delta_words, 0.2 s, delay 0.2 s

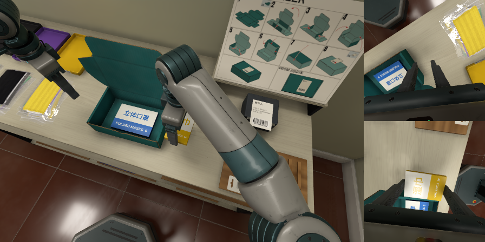R -4 506 230, 1 100 0, -32 0 -95, 109. L -378 476 345, 0 100 0, -79 0 62, 39. Base. Camera 629, 0 90 44, 100 0 0

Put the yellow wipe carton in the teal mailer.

R left 117 away 45 ccw 2 close 2 L right 0 B500500500
